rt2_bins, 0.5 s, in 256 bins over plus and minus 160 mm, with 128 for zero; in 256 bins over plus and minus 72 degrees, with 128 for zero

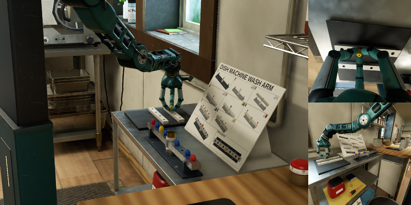R 591 259 42, 1 0 -100, -61 -79 -1, 11, tips 0 -15 152, 12 7 152, -11 7 152. Base. Camera -440 -1240 621, 51 81 -29, 85 -53 1

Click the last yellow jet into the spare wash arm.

0 98 76 157 128 128 112 243 128 130 126 125 126 125 130 126 126 128 128 128
